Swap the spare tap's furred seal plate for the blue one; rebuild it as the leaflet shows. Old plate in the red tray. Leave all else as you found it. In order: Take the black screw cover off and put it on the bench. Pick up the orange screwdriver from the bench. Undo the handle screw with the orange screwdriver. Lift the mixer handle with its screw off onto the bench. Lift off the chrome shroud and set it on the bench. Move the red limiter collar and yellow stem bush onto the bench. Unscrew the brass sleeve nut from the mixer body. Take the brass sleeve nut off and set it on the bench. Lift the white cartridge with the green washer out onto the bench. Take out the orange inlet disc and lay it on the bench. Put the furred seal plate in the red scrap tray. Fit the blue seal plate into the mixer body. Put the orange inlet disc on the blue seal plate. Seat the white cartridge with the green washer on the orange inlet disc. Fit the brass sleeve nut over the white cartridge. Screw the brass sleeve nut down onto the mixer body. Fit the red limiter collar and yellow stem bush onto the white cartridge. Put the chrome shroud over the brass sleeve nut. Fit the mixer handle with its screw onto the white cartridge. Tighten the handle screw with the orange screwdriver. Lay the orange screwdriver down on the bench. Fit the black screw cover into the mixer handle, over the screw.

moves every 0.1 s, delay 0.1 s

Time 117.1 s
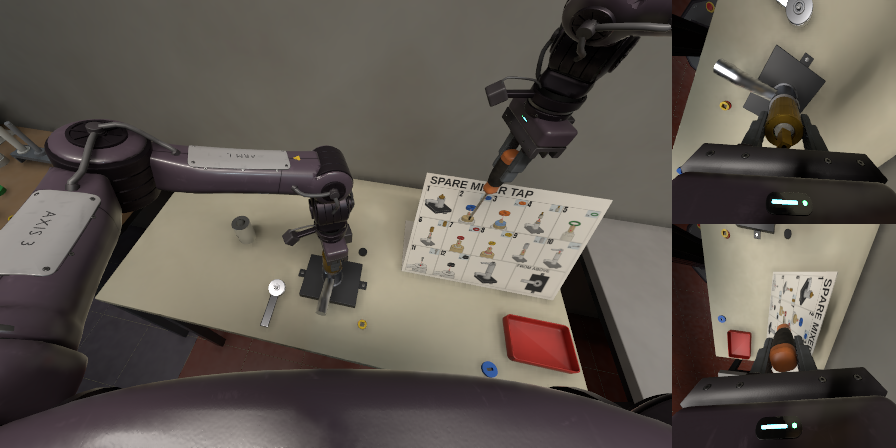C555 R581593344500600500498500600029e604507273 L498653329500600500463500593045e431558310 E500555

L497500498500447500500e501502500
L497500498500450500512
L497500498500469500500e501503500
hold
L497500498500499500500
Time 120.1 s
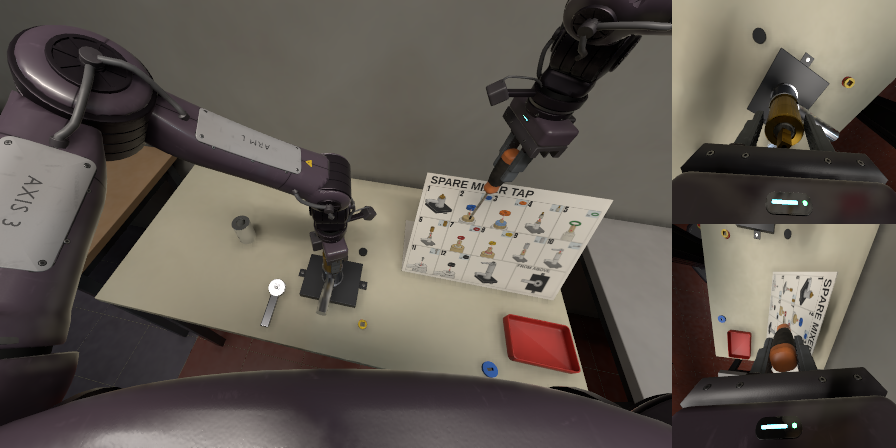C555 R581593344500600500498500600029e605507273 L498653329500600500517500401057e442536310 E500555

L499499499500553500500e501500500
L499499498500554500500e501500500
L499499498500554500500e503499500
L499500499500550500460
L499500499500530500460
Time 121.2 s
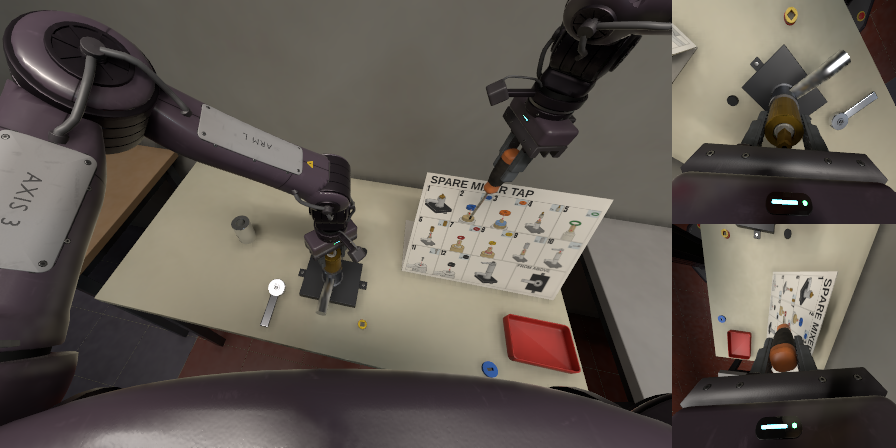C555 R581593343500600500498500600029e605507273 L498653328500600500414500448046e444534309 E500555

L498499498500500500490
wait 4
L498499498500477500500
L498499498500454500500
L498499498500447500500
L498499498500446500500
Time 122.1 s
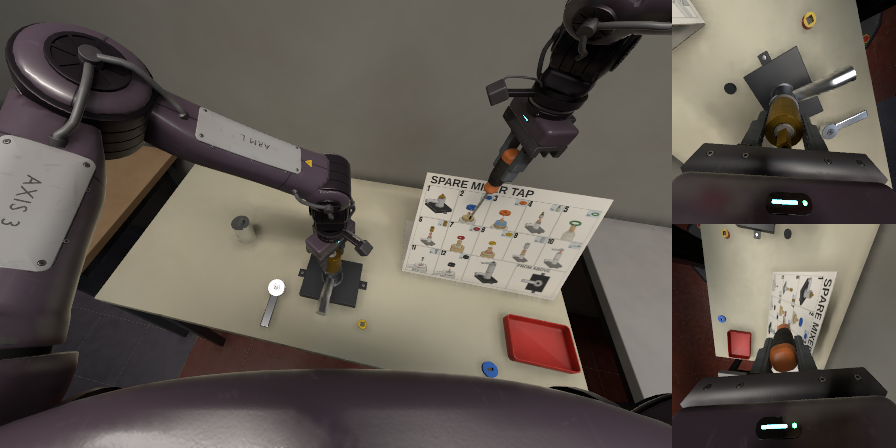C555 R581593343500600500498500600029e605507273 L498653328500600500436500423046e442537310 E500555

L498499498500445500500
L498499498500446500500
L498499499500446500500
L498499499500446499500
Re497500504 L498499499500446499500e494514500
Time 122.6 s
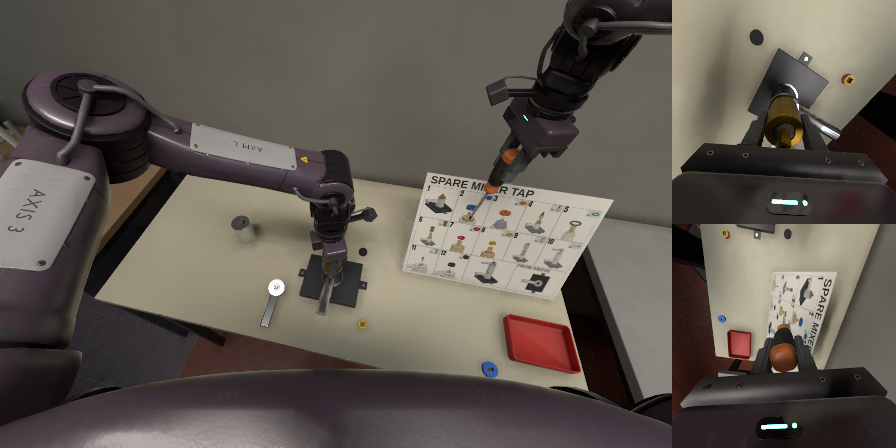C555 R581593343500600500498500600029e605507273 L498653328500600500533500406046e436546311 E500555

L498499499500446500500
L498499499500446500500
L498499499500446500500
L498499499500447500500
L497499499500447500500
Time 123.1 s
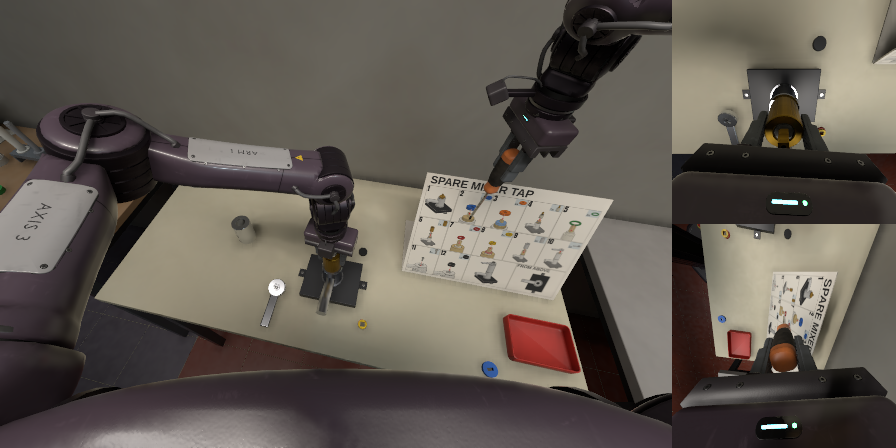C555 R581593343500600500498500600029e605507273 L498653328500600500598500479046e433554310 E500555

L497499499500446500500e501504500
L497499499500446500500e501500500
L497499499500447500500e503497501
L497499499500447500500
L497499499500446500500e501500500
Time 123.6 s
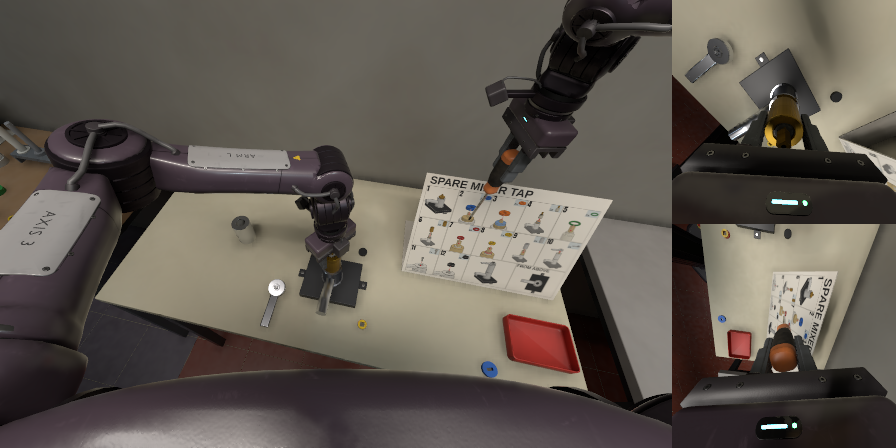C555 R581593343500600500498500600029e604507273 L498653328500600500569500573046e432557310 E500555

L497499499500446500500e501500500
L497499499500447500500e503497501
L497499499500447500500e501501500
L497499499500446500500e501500500
L497499499500446500500e501501500
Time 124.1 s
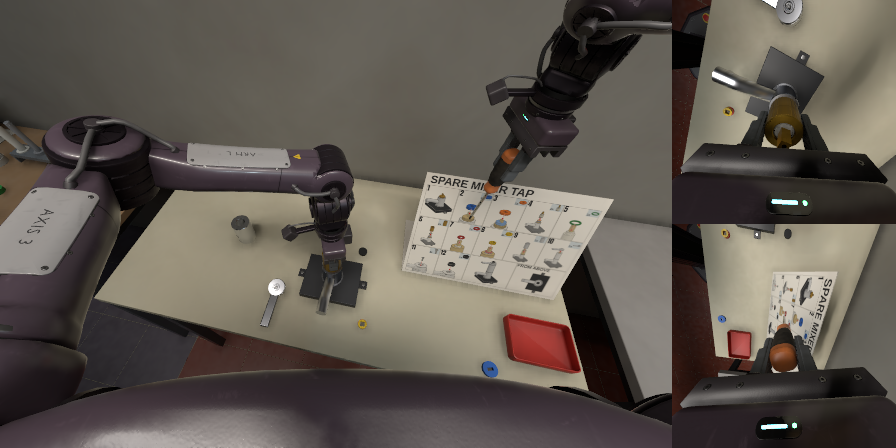C555 R581593344500600500498500600029e604507273 L498653329500600500474500597046e431558310 E500555

L497499498500447500500e503497501
L497499498500450500512
L497499498500469500500
hold
L497499498500499500500
